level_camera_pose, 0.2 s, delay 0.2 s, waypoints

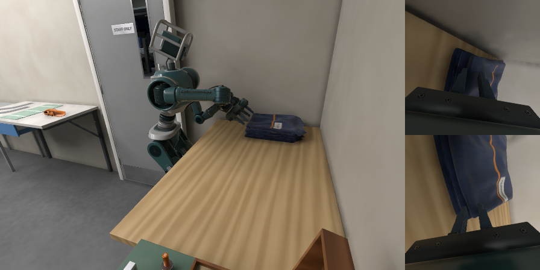R 251 499 1309, 74 67 -8, 63 -73 -27, 23. L 323 498 1471, 76 65 5, 63 -72 -27, 26. Base. Camera 1402, -2 40 91, 100 6 0
R563625577574567492563427473023 L581625618576565505563428473026 B500500500

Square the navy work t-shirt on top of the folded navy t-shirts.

R560623578574567492563427473026 L577623618576565505563428473026
